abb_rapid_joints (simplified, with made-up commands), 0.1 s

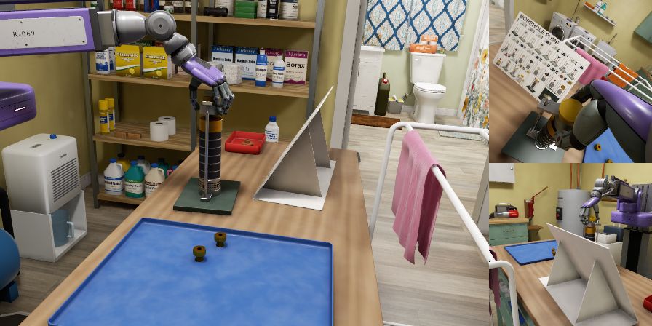R joints -19 95 13 -2 -57 19, 625 217 256, 0 17 -99, 100 6 1, 58, tips 17 10 122, 22 82 123, 3 84 123, -13 76 120, -28 78 107. Torso joints 705. Base. Camera 908 -838 503, -17 92 -34, 98 19 5
MoveAbsJ [-19.0,95.3,13.4,-1.9,-56.7,19.1], v10, fine, tool0;
g_MoveTo 58.3;
Set_thumb [16.9,10.1,122.2];
Set_index [21.9,82.5,123.1];
Set_middle [3.1,84.2,123.4];
Set_ring [-13.2,76.2,119.5];
Set_little [-27.7,77.8,107.2];
Set_torso [705.2];
Set_base [0.0,0.0,0.0];

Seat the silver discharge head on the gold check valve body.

MoveAbsJ [-19.7,95.8,14.9,-3.8,-57.6,19.8], v80, fine, tool0;
g_MoveTo 69.5;
Set_thumb [15.8,5.6,121.6];
Set_index [21.3,90.0,122.6];
Set_middle [4.0,89.4,122.8];
Set_ring [-12.7,88.3,119.5];
Set_little [-27.7,88.2,104.4];
Set_base [0.0,0.1,0.0];
